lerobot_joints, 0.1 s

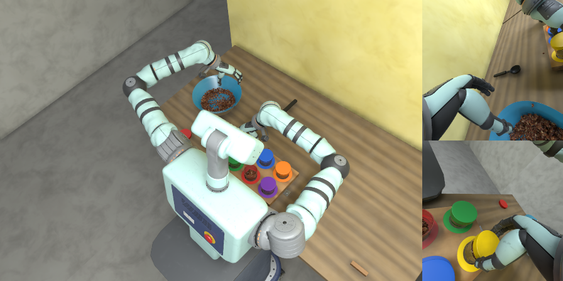R joints 90 16 -65 93 117 -81 1, 353 151 94, -2 -9 -100, -39 92 -8, 53, tips 13 7 105, 17 73 105, 3 73 105. L joints 37 97 -17 106 134 -71 -4, 479 363 183, 0 0 -100, -71 71 0, 67, tips 13 1 105, 18 -80 105, 4 -79 105. Torso joints 194. Base. Camera -184 -394 1292, 31 46 -83, 70 -70 -13
{"right_j1.pos": 89.7, "right_j2.pos": 16.4, "right_j3.pos": -65.3, "right_j4.pos": 92.8, "right_j5.pos": 117.0, "right_j6.pos": -81.3, "right_j7.pos": 1.3, "right_grip.pos": 66, "right_thumb_x.pos": 13.3, "right_thumb_y.pos": 7.3, "right_thumb_z.pos": 104.7, "right_index_x.pos": 17.3, "right_index_y.pos": 73.1, "right_index_z.pos": 105.3, "right_middle_x.pos": 3.3, "right_middle_y.pos": 73.3, "right_middle_z.pos": 105.0, "left_j1.pos": 36.7, "left_j2.pos": 97.5, "left_j3.pos": -16.9, "left_j4.pos": 105.8, "left_j5.pos": 133.8, "left_j6.pos": -71.3, "left_j7.pos": -4.2, "left_grip.pos": 84, "left_thumb_x.pos": 12.7, "left_thumb_y.pos": 0.6, "left_thumb_z.pos": 104.7, "left_index_x.pos": 18.0, "left_index_y.pos": -79.5, "left_index_z.pos": 105.5, "left_middle_x.pos": 3.5, "left_middle_y.pos": -79.2, "left_middle_z.pos": 105.3, "t1.pos": 193.8, "forward.pos": 0.0, "left.pos": 0.0, "turn_left.pos": 0.0}

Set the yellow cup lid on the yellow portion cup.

{"right_j1.pos": 91.7, "right_j2.pos": 14.7, "right_j3.pos": -67.2, "right_j4.pos": 89.5, "right_j5.pos": 119.8, "right_j6.pos": -83.9, "right_j7.pos": 2.4, "right_grip.pos": 48, "right_thumb_x.pos": 13.7, "right_thumb_y.pos": 16.2, "right_thumb_z.pos": 104.5, "right_index_x.pos": 17.0, "right_index_y.pos": 68.0, "right_index_z.pos": 105.4, "right_middle_x.pos": 3.6, "right_middle_y.pos": 69.6, "right_middle_z.pos": 105.5, "left_j1.pos": 36.8, "left_j2.pos": 97.4, "left_j3.pos": -17.0, "left_j4.pos": 105.8, "left_j5.pos": 133.8, "left_j6.pos": -71.4, "left_j7.pos": -4.0, "left_grip.pos": 83, "left_thumb_x.pos": 12.5, "left_thumb_y.pos": 0.5, "left_thumb_z.pos": 104.7, "left_index_x.pos": 17.9, "left_index_y.pos": -79.1, "left_index_z.pos": 105.4, "left_middle_x.pos": 3.6, "left_middle_y.pos": -79.4, "left_middle_z.pos": 105.3, "t1.pos": 193.8, "forward.pos": 0.0, "left.pos": -0.1, "turn_left.pos": 0.0}
